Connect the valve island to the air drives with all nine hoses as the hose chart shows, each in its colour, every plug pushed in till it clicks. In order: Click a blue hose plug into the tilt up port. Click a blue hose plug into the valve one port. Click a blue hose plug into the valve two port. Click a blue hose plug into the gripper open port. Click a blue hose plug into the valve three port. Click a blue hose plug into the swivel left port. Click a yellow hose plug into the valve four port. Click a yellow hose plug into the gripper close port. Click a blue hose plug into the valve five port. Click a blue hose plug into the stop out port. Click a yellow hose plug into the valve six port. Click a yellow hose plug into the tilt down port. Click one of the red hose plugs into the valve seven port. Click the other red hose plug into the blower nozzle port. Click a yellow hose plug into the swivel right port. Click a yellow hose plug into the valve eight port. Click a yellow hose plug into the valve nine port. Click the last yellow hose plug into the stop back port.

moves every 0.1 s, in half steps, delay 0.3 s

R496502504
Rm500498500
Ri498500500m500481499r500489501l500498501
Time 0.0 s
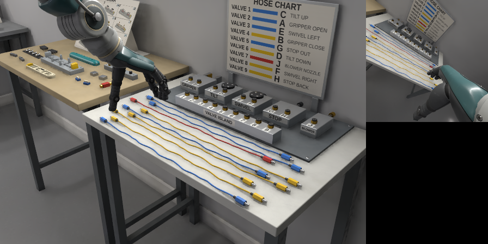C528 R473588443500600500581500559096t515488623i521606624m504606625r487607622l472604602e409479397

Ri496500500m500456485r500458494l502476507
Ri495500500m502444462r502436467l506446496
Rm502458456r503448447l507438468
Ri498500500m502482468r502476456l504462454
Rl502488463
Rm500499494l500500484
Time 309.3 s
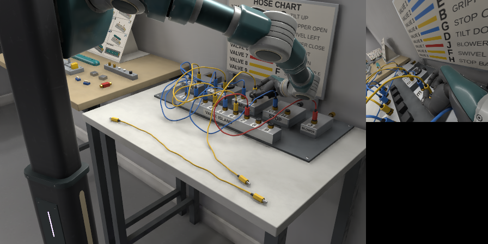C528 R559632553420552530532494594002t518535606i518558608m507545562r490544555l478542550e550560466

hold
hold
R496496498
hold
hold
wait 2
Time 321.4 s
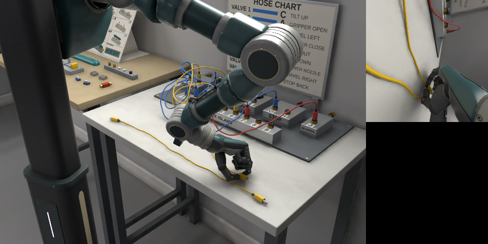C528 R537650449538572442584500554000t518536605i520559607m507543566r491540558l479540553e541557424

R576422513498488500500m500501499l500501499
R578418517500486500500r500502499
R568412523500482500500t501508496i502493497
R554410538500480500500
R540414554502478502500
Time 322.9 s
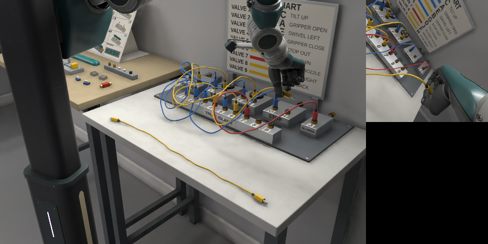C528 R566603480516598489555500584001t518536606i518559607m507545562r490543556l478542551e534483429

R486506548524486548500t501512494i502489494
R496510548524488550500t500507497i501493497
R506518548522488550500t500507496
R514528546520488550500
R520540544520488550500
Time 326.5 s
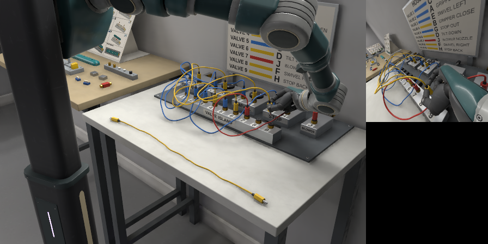C528 R562626512422556528532497595002t518535606i518558607m507546562r490543556l478542551e551543438

R474514502
R486508502500500500500
R494502500
hold
hold
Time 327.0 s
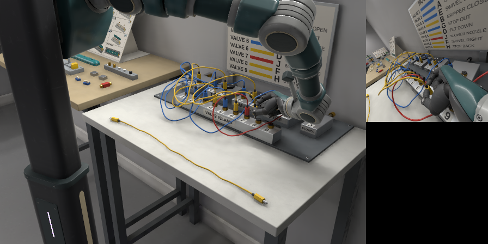C528 R552630513420552530532494595002t518535606i518558607m507546562r490543556l478542551e550545438

hold
R500498498
R504498500
R506500500
R506500500
R506500498e502506510
R506498498e502502510
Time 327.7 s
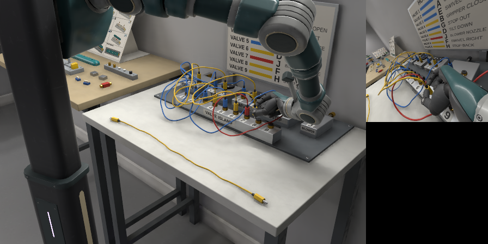C528 R553630514420552530532495595002t518535606i518558607m507546562r490543556l478542551e550546438

R506498500
R504500500
R500504502
R498506504
R496506504
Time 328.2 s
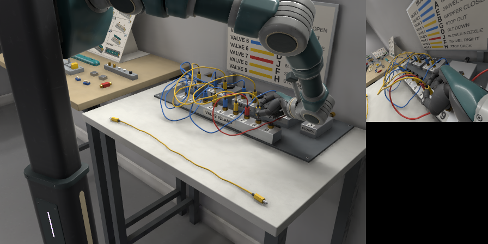C528 R555630513420551530532495595002t518535606i518558607m507546562r490543556l478542551e551546440

R496506502
R496508500
R498508498
R498510498t501510495i502491495
R498512498t500512494i502489494
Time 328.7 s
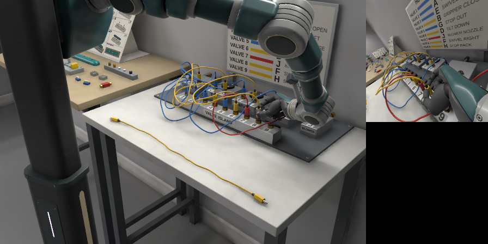C528 R555632514420551530532495595002t518535606i518558607m507546562r490543556l478542551e551548441

R498498500t501514493i503487493
R498496498t501516492i503486492
hold
R496498498
hold
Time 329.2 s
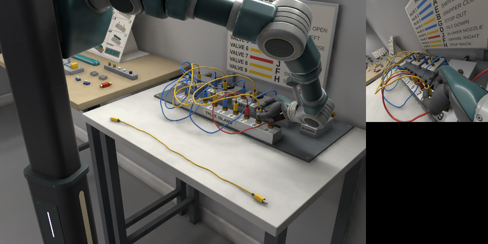C528 R556633515420551530532494595002t519535605i518558607m507546562r490543556l478542551e551549442

hold
Rt501514492i503486492
Rt500510495i502490495
R496498498502500498500t500508496i502492496
R494498496510500494500
R494500496514500492500
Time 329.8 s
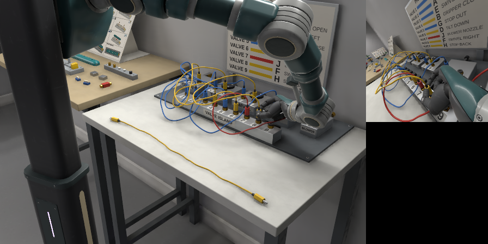C528 R556633514420552530532494595002t519536606i518558607m507546562r490543556l478542551e551549442

R494506496510500496500
R496512498
R496516496t500510495i501490495
R496518494t499512494i501488494
R496520492t500514493i502487493
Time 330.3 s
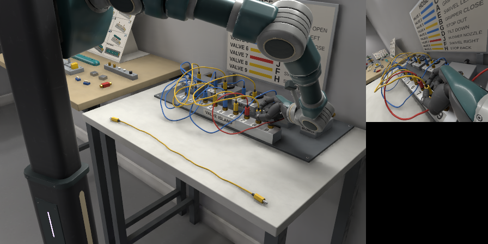C528 R556633514422552534532486594002t519536606i519558607m507546562r490543556l478542551e550550441

R496518492t500515493i503484491
R496512494t501516492i504483489
R496512496i504482489
R496512498
hold
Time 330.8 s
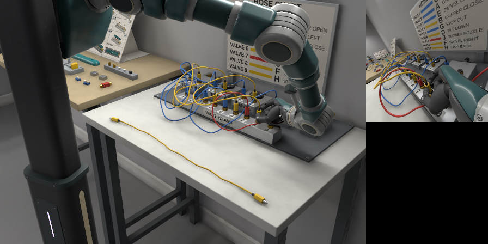C528 R555636514422552534531485594000t520538604i518559608m507546562r490543556l478542551e550552442

hold
R496510496
R498510496
R496512498
R494512500
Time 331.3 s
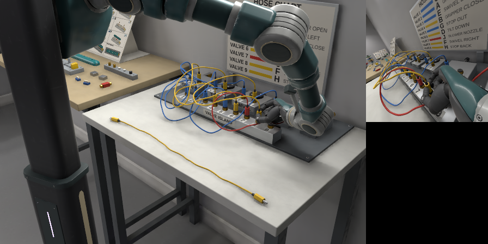C528 R555636514422553534531486594000t520538604i518559608m507546562r490543555l478542550e550553443

R492512498
hold
R492512494
R492512492
R494512492
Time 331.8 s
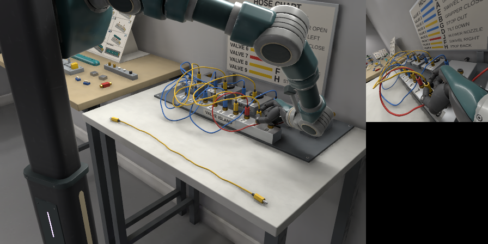C528 R556637514422553534531486594000t520538604i518559608m507546562r490543555l478542551e550553443

R494512496
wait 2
R494516494
R492518494
R494520496
R496520496
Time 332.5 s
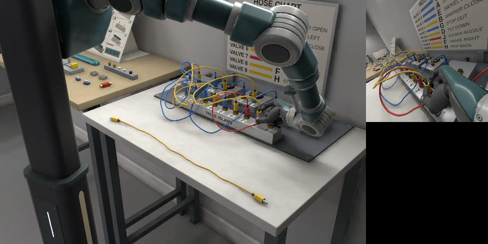C528 R556637514422553534531485594000t521538604i518559608m507546562r490543555l478542551e550553443

hold
hold
R494518494
hold
hold
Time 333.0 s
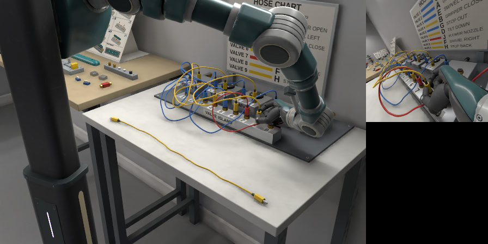C528 R556637514422553534531485594000t521538604i518559608m507546562r490543556l478542551e550554444

hold
R494508496t499514493i504483490
R494500496t498508496i502489493m500499503r500499502l501499502
R494500496t496497502i500500498m500498507r500498506l501499503
R494500496t496490503i499506500m499498511r500496507l501498507
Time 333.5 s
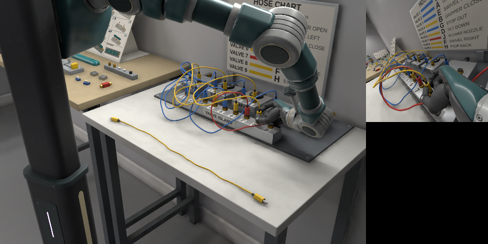C528 R556637514422552534531485594000t522539604i518559608m507546562r490543556l478542551e550554443

Rt496490503i499507500r500498507l500499504
Rt498490503i499507500m500500502l500499503
Rt500496500i500503500m500500502r500501504l500499503
Rl500499504
Ri500499500m500500502l500499504
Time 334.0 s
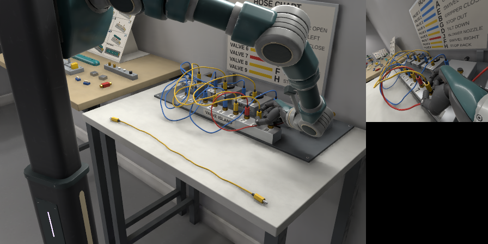C528 R555637513422553534531486594008t518531606i518565608m506543573r490539563l479540556e550553442

Rl500500504
Ri500499500l500500503
hold
hold
hold
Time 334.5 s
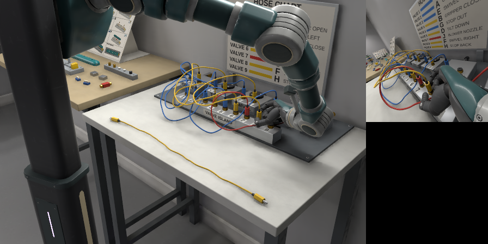C528 R555637513422553534531486594014t517527606i517567608m506543574r490540567l479539561e550553442

R506474496t500499500i500502500l500499500
R516446492500500496500l500500499
R520416492494500482500r500500499
R512402494488498466500l500500498
R500398498486490454500l500500498
R486408502486480450500t500503500i500497500
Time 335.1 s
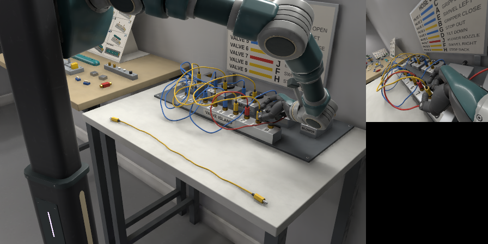C528 R558630512423555533531486594015t517526606i517568608m506543574r490540567l479539562e550548440

R474420506488476450500t500502499i500498499
R466434508490474448500t500507497i501493497m500500498r500500498l500501498
R462448506492474448500t500500499i500499500m500501500r500499500l500501500
R460460504496472448500t500504499i501495499m500500498r500500499l500500499
R462472502500472450500t500498502i500501502m500500501r500500501l500500501
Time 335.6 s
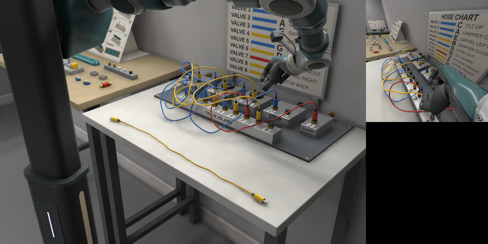C528 R556607512450585515512489599012t517528606i517567607m506543574r490540566l479539560e547524425

R466482502502470450500t500501500i500497499e488472488
R472488502504470450500t500498501i499502501
R478490504508468450500
R476496502512468454500
R476496500514466456500
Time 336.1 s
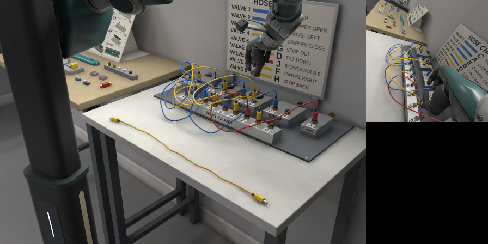C528 R549599513493600505482493598008t517530606i518563607m506543574r490540566l478539559e542513419

R472498496518466456500
R468498492520464458500
R462498488520464466500
R462498486518466470500
R464500484518470476500
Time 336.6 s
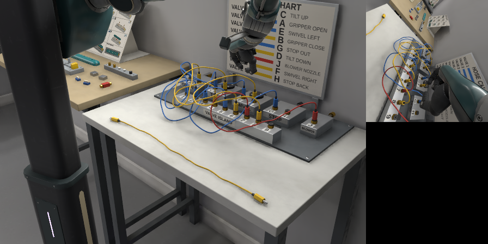C528 R545598514531593522450497587010t517529606i517565608m506543574r490540566l478539560e539505419

R466500482514474482500
R464498486514474486500e462560440
R466500484512476486500e460550446
R458500484510468488500e460550452
R440498482508456494500e462550458
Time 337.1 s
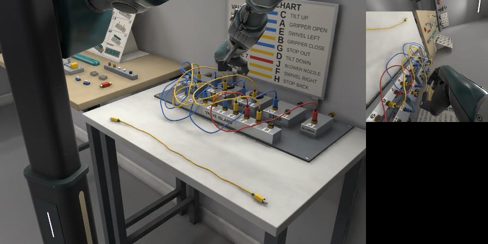C528 R537597509542579545428499569010t517529606i517565608m506543574r490540566l478539560e532512406

R422496487506446498500
R414498495502442498500
R412500519498442498500
R410500549498446500500
R411502573498450500500
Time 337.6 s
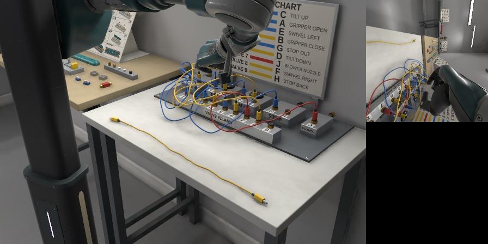C528 R521596506526571565408500538010t517529606i517565608m506543574r490540566l478539560e523523396

R415502587498458500500
R415500591500464500500
R415500591500466500500
R411500585500464500500e553528660
R409500583500462500500
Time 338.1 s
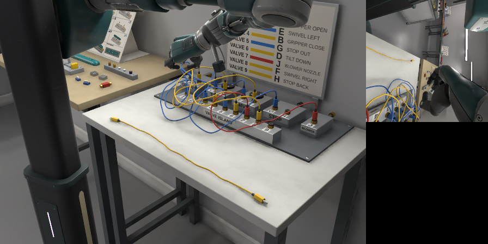C528 R497596522496572569400500494010t517529606i517565608m506543574r490540566l478539560e543528418

R405500575502460500500
R396504563500458500500
R390512543500452500500
R388526521502450500500
R398548497502450500500
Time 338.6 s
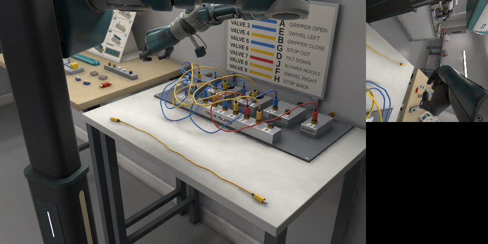C528 R472597545472572563409500459010t517529606i517565608m506543574r490540566l478539560e556536463

R416572473500452500500e457550588
R436592465500454500500
R454604468500458500500
R466606480500468500500
R472602490
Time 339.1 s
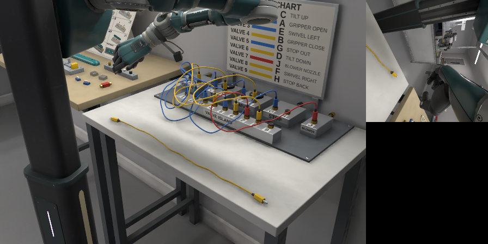C528 R445610545447572545436500423010t517529606i517565608m506543574r490540566l478539560e547546497

R476586498500496498500
R482566500
R490540502
R494518500
hold
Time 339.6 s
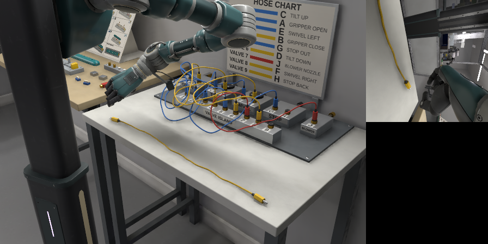C528 R437636542439572534451500413010t517529606i517565608m506543574r490540566l478539560e536563506

hold
hold
R500516498500504500500
R500532498500506500500
R500542498500506500500
R498540500
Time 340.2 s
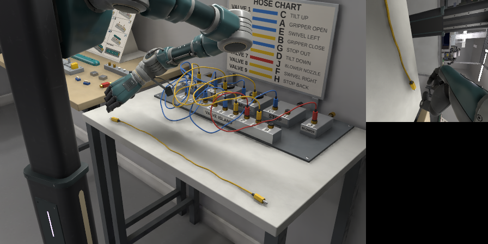C528 R436639542440572534451500413010t517529606i517565608m506543574r490540566l478539560e534566507

R498534498500504500500
R498524498
hold
R496502500
hold
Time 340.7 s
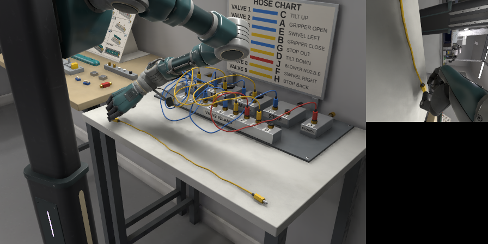C528 R437649542441572536447500415010t517529606i517565608m506543574r490540566l478539560e531572505

hold
R498500498
R498506498
R498512498
hold
Rt500502501i500498501
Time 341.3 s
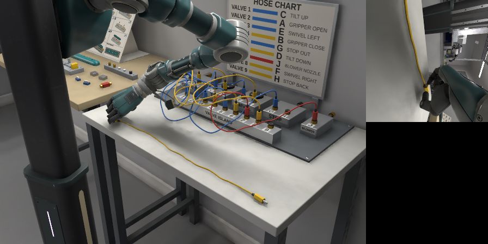C528 R437651542441572537447500415010t517529606i517565608m506543574r490540566l478539560e531573504

Rt500505501i500496501
R498506500
Ri501495500
R500508502502500500500t501502500i501495500
hold
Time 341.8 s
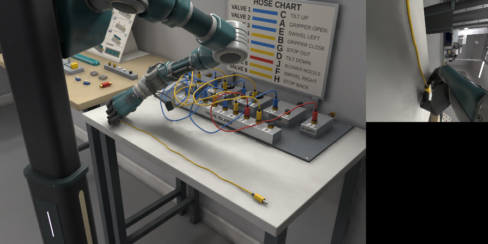C528 R436652541441572537447499415008t517531606i518564608m506543574r490540566l478539560e531574504

Rt501500499i500497499
Rt502507495i502491495m500500498r500500498l501500498
Rt503514492i503486492m500500497r500500497
Rt503515491i503484491m500500497l501500497
Rt503516491m500500497r500500497
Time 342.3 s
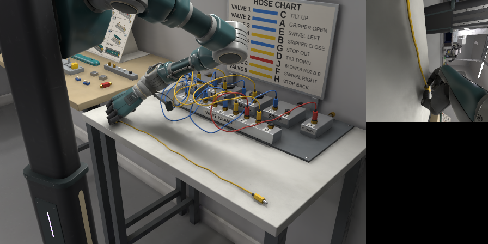C528 R436652541441572537447500415004t517534606i518561607m506543574r490540566l478539559e530574504

Rt502517491i502484492m500500497r500500497l500500498
Rm500500497l500500498
Rm500500497r500500497l500500498
hold
R498502500i503484492m500500497r500501497l500501498
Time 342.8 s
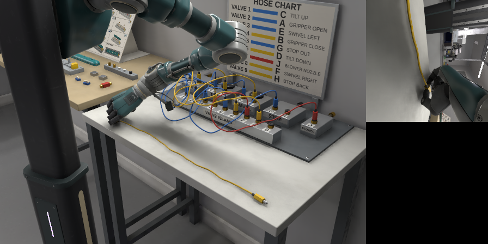C528 R436652541441572537447499415002t517535605i519559606m506543569r490540561l479540556e530574504

R500478500
R502450500t503516490i503484491m500500497l500501498
R506418496500504500500t502515491i502486492m500501498r499501498l500501498
R512398490500510500500t501511493i501490494m500501498
R518388486500524500500t500507496i500494497
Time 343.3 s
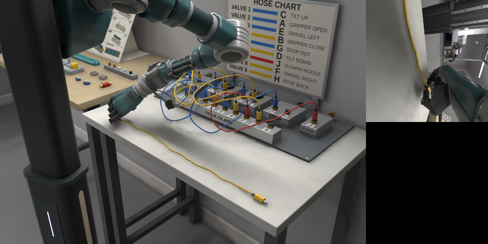C528 R437649542441572537447500415002t518535606i519559607m506543565r490541558l479541553e531573504

R524384486500538500500t501509495i500492496m500501499r500502499l500501499
R536388488500548500500t501511494i502490495
R552398492500552500500t501513492i502489493e555408424
R574422495500554502500t501511493i502490494e549420400
R592448497500556502500t501507496i501494497
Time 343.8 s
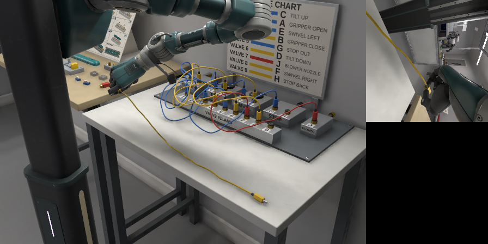C528 R443620540451572549430500429003t518534606i519558607m506545563r490542556l478542551e544556498

R604474495500558500500t501509495i501492496
R604492493500558500500t500507496i500494497
R598500489498558500500
R592502485492556498500t501509495i502492496
R582498483482554500500t501507496i501494497
